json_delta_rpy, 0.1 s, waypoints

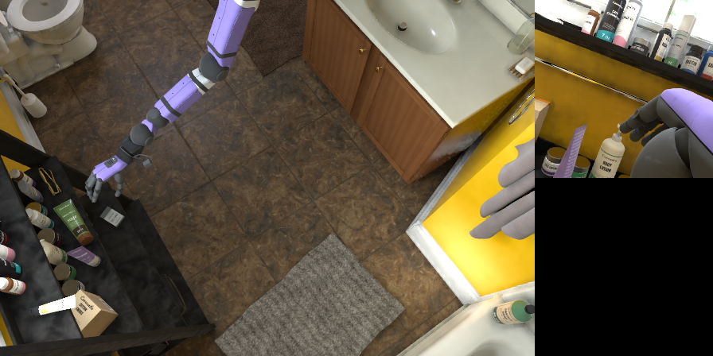R 677 126 240, 56 36 -75, 81 -5 58, 68, tips 15 6 122, 21 89 123, 4 89 123, -12 89 120, -28 90 104. Base. Camera 489 849 1605, -20 -32 -92, -84 55 -1

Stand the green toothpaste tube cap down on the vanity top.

{"arm": {"position": {"x": 52.0, "y": -52.2, "z": 14.9}, "rotation": {"roll": -7.2, "pitch": 1.7, "yaw": 2.9}, "thumb": {"thumb_x": 0.1, "thumb_y": -0.3, "thumb_z": 0.0}, "index": {"index_x": 0.0, "index_y": 0.2, "index_z": 0.0}, "middle": {"middle_x": 0.0, "middle_y": 0.2, "middle_z": 0.0}, "ring": {"ring_x": 0.0, "ring_y": -0.2, "ring_z": 0.0}, "little": {"little_x": 0.4, "little_y": 0.4, "little_z": 0.1}}, "base": {"forward": 0.0, "left": -0.5, "turn_left": 0.0}}
